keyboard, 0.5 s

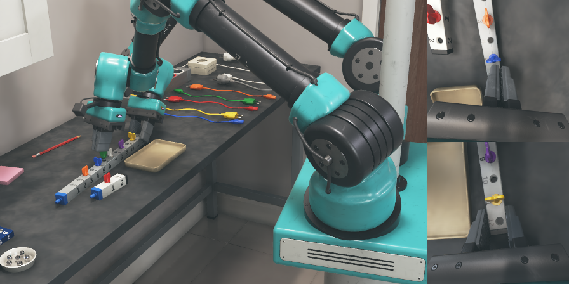R -222 690 1636, -25 78 -58, -92 0 40, 25. L -297 646 1475, -20 95 -24, -75 0 66, 2. Camera 714, -1 40 92, 100 3 0

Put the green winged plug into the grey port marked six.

R> x25 L> f9 x2
